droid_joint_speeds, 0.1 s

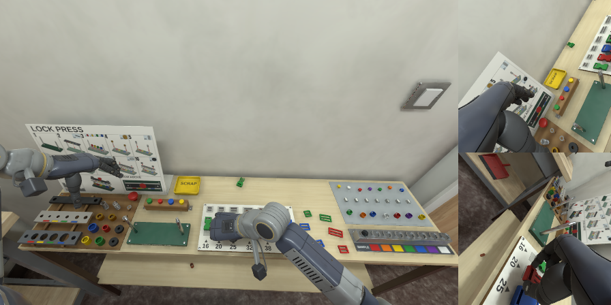R joints 44 24 -88 106 38 -67 -47, 374 33 857, 31 1 -95, -2 100 0, 13, tips 15 27 124, 15 65 125, 6 45 63, -10 43 56, -22 42 51. L joints 79 50 -45 107 71 -102 -25, 408 367 1044, 0 0 -100, -87 50 0, 96, tips 15 12 123, 21 -106 124, 4 -106 125, -13 -107 122, -28 -104 102. Torso joints 616. Base. Camera 114 6 1481, 71 3 -70, 5 -100 0

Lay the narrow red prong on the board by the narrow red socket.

[-0.01, -0.16, -0.13, -0.10, -0.19, 0.15, 0.04, 1.00, 0.000, 0.000, 0.000, 0.000, 0.000, 0.000, 0.000, 0.000, 0.000, 0.000, 0.000, 0.000, 0.000, 0.000, 0.000, 0.00, 0.00, 0.00, 0.00, 0.00, 0.00, 0.00, 0.00, 0.000, 0.000, 0.000, 0.000, 0.000, 0.000, 0.000, 0.000, 0.000, 0.000, 0.000, 0.000, 0.000, 0.000, 0.000, 0.000, 0.000, 0.000, 0.00]
